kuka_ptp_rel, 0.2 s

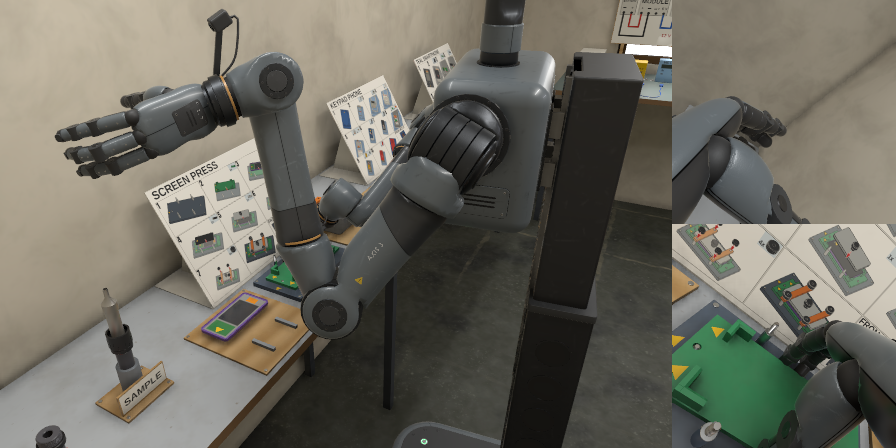R joints 34 45 -80 112 3 -75 98, 475 -80 828, 1 0 -100, 99 -15 1, 83, tips 17 -4 124, 28 96 125, 6 96 124, -14 43 56. L joints 25 19 14 140 -23 -98 108, 484 432 1347, 98 6 -17, 9 -98 16, 96, tips 17 13 122, 29 -106 123, 6 -107 125, -18 -107 121. Torso joints 731. Base. Camera -34 920 1545, 34 -81 -48, -93 -37 -3

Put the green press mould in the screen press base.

R: PTP_REL {A1 0.79, A2 0.45, A3 -0.46, A4 0.67, A5 0.57, A6 -0.33, A7 0.40}
R: GRIP(84.6)
R: SET_thumb({thumb_x 0.1, thumb_y -8.1, thumb_z -1.0})
R: SET_index({index_x 0.0, index_y 4.1, index_z 0.0})
R: SET_middle({middle_x 0.0, middle_y 4.0, middle_z 0.0})
L: PTP_REL {A1 -0.05, A2 -0.02, A3 0.00, A4 0.02, A5 -0.01, A6 0.03, A7 0.01}
